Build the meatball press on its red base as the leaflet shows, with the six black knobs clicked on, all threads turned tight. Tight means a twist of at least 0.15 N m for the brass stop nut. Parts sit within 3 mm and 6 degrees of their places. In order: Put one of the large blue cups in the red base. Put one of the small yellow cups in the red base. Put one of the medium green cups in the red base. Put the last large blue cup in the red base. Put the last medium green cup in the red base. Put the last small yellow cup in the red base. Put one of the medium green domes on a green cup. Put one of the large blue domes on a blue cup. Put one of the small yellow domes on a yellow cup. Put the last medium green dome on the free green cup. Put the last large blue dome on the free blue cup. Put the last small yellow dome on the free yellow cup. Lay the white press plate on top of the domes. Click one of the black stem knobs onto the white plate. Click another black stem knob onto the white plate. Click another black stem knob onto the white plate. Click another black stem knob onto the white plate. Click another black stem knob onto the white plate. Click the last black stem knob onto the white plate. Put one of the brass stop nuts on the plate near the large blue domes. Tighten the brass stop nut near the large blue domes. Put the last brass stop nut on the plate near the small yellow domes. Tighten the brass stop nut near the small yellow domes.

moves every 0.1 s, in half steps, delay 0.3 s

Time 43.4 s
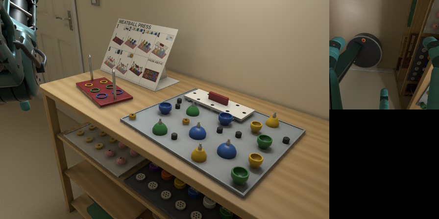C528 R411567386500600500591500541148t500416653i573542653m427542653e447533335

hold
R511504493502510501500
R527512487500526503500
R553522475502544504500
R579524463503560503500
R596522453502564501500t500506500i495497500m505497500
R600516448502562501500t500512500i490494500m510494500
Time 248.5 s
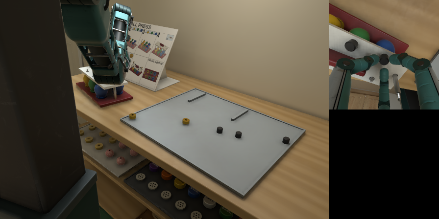C528 R456587501500600500555500417024t500480652i518510652m482510652e465562431

R594494449497530500500
R593508438500528500500
R590516432500526500500
R585520431500526500500
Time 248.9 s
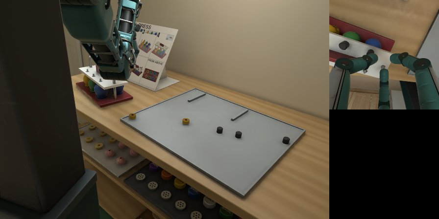C528 R470579496500600499541499409028t500477653i519511652m480511653e472563429

R585522431498526499500
R587522432500526497500
R590522432498526499500
R587524432498526499500
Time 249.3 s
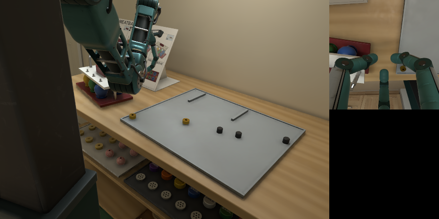C528 R489582482499600500522500403029t500477653i520511652m480511653e480571418

R587524432498526499500
R585522431498526499500
R585522431500526500500
R585524431501526498500
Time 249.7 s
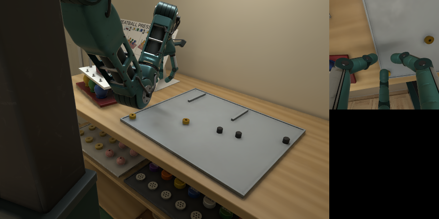C528 R508587467499600500503500400029t500477653i520511652m480511653e486575407

R584526433500524497500
R584528433498524499500
R584526433498526499500
R585528431498526499500
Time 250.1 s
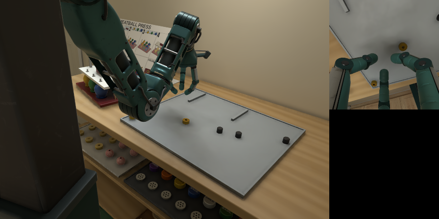C528 R526592453499600501484500401029t500477653i520511652m480511653e490578398

R583530434500526500500
R577534437500524500500
R556534453500518497500
R533532473500510497500
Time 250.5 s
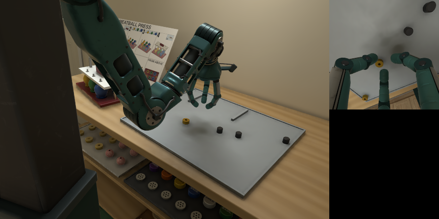C528 R544598438499600500466500406029t500477653i520511652m480511653e495578391

R512520489
R503508497
hold
hold
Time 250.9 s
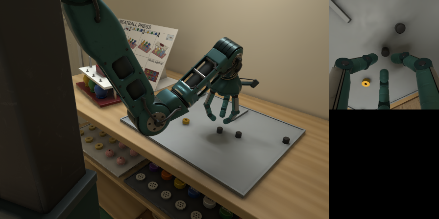C528 R555604430499600500456500410029t500477653i520511652m480511653e496579387

R500518503
R500536503
R499542502
R500534500
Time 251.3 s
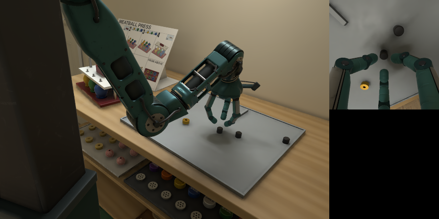C528 R555605430500600500456500410029t500477653i520511652m480511653e495579387

R500520500
hold
hold
Rt500503500i498499500m503499500
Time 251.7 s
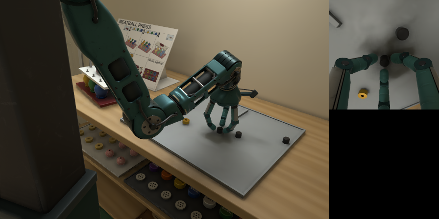C528 R555613430500600500456500410029t500477653i520511652m480511653e493580386

Rt500505500i496498500m504497500
Rt500505500m505497500
Rt500505500i496498500m505497500
Rt500505500i496498500m505497500
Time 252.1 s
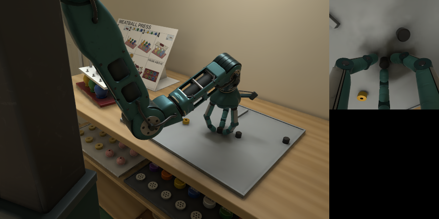C528 R555613430500600500456500410024t500480653i518511652m482510653e493580386

Rt500505500i496498500m505497500
Rt500505497i494497497m507496496
Rt500515491i482489488m519489487
Rt500524484i471483478m530483476
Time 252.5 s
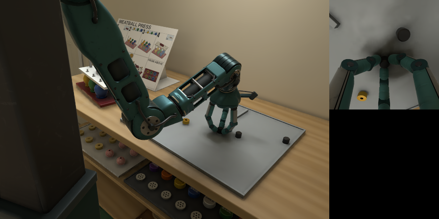C528 R555613430500600500456500410016t500485653i515509653m486508654e493580386

Rt500526483i469482475m532482473
Ri469482476m531482474
Rm531482475
hold
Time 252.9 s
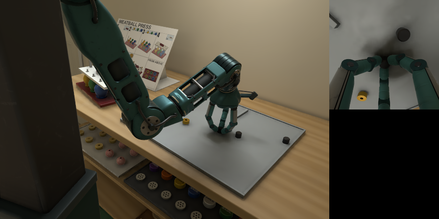C528 R555613430500600500456500410013t500486651i514508651m488507652e493580386

hold
R500476500
R496454502
R485442511500496500500
R466444524500490500500
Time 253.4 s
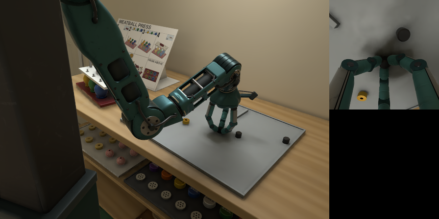C528 R555612430500600500456500410012t500486651i514508651m488507652e493580386

R442452543500482500500
R424462558499476502500
R414470566499472502500
R413472568500472500500
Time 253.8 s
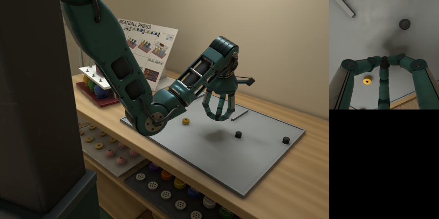C528 R548600435501600501462501407012t500486651i514508651m488507652e494579389

R413474565500472500500
R413474565500472503500
R413474565500472503500
R411474566502472501500
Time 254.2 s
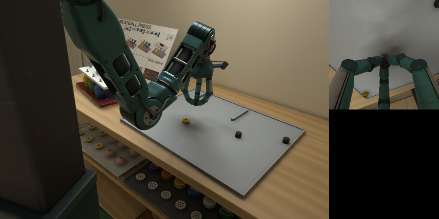C528 R530594449501600500482500402012t500486651i514508651m488507652e490579396

R411474566502472501500
R410474565500472503500
R410476565499472502500
R410478565500472500500
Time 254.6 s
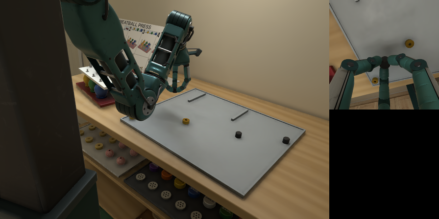C528 R511589463500600500502500400012t500486651i514508651m488507652e485577405

R411478566502472501500
R411478566502472501500
R410478565500470503500
R408480564500472503500
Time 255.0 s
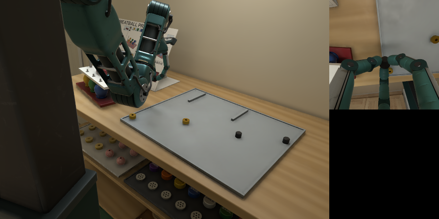C528 R492584476500600499523499403012t500486651i514508651m488507652e480572415

R407482562502472501500
R407484560500472500500
R405488558500472500500
R403492554502472501500
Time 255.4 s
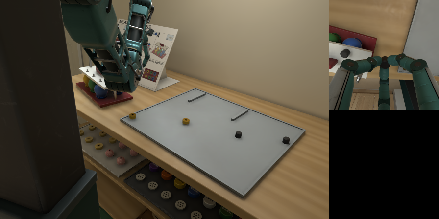C528 R473580490500600499543499410012t500486651i514508651m488507652e472566426

R402496553503474500500
R400500552503474500500
R399504550502474501500
R400508552502472501500
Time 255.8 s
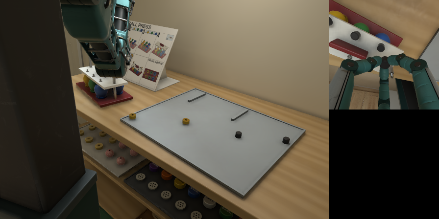C528 R452578502500600499560499420012t500486651i514508651m488507652e463558435

R403514551503474503500
R409518548503476503500
R433524535503482500500t500524485
R459526520503488500500
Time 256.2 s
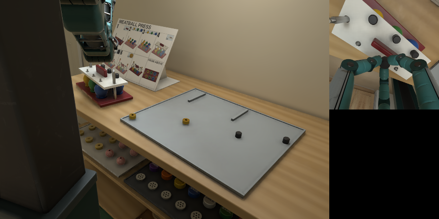C528 R431580513500600499575499433012t500486651i514508651m488507652e453548442

R484518510
R497508503
hold
hold
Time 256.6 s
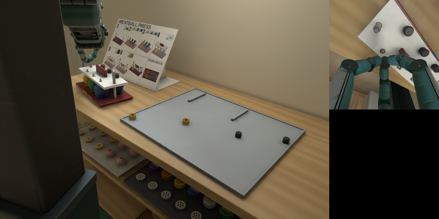C528 R420584518501600500581499441012t500486651i514508651m488507652e448541445

R500510500500500503500
R499520502
R499526502502500501500
R500524500503500503500
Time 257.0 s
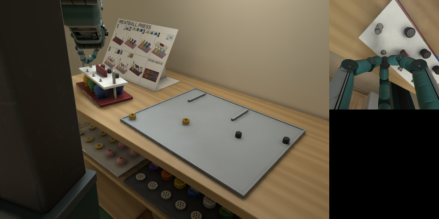C528 R420585518500600500581500441012t500486651i514508651m488507652e448542444

R500520500
R500514500
R500512500
R500512500
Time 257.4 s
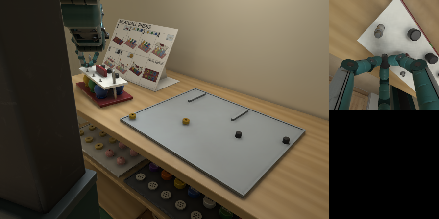C528 R420590518498600501581502441012t500486651i514508651m488507652e449544443

R500512500
R500510500
R500506500
hold
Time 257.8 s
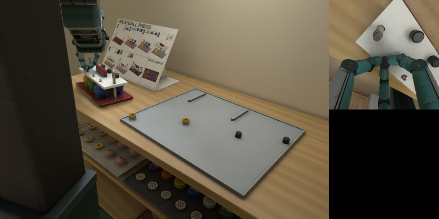C528 R420593518498600501581502441012t500486651i514508651m488507652e449545443

hold
R500504500
R500510500
R500514500
R501518498
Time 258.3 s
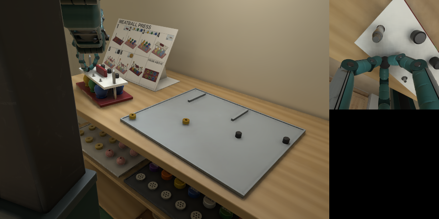C528 R420594518498600501581502441012t500486651i514508651m488507652e449545443

R501522498
R502526501
hold
hold
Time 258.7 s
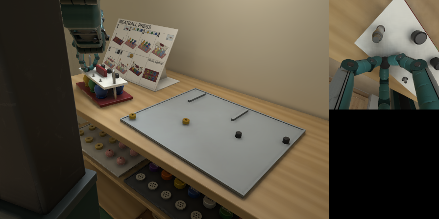C528 R420594518498600502581503441012t500487651i514508651m488507652e449545443

R501514498
R501506498
R500498500
R500492500
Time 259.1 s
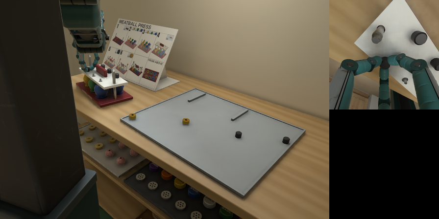C528 R420594518498600502581503441012t500487651i514508651m488507651e449545443

R500492500
hold
R501494498t500525484
hold
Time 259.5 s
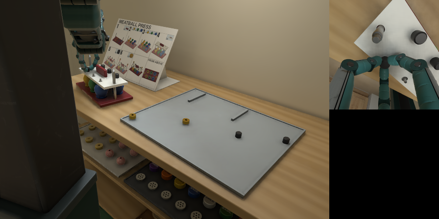C528 R420594518498600501581502441012t500486651i514508651m488507652e449545443

hold
R500504500
R500510500t500519489i476486484m525486483
Rt500507497i491495496m509495496
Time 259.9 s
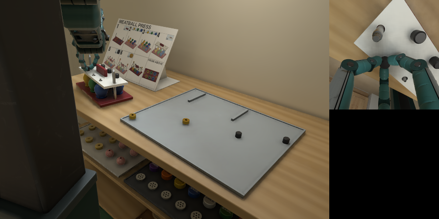C528 R420593518498600501581502441012t500487651i514508651m488507652e449545443

Rt500499500i501500500m499500500
Rt500499500
Rt500499499i501501499m499501499
Rt500498499i501501499m499501499
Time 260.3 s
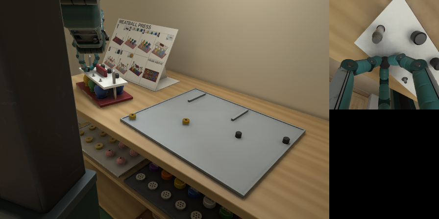C528 R420594518498600502581503441014t500485652i514508652m487508652e449545443

Rt500497500i502501500m498501500
Ri502501500m498501500
R500496500
R500472500t500498500m498501500
